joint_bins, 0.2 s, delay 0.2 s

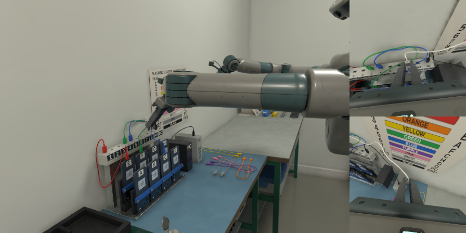R joints 89 58 -76 106 -111 70 -142, 735 -332 343, 63 14 -76, 21 -98 0, 12. L joints 93 15 -93 82 -126 73 -107, 836 27 286, 67 0 -75, 0 -100 0, 16. Torso joints 703. Base. Camera 152 966 566, 49 -84 -21, -87 -49 -5

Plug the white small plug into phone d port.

128 127 128 128 128 128 128 1 128 128 128 128 128 128 128 0 128 128 128 128
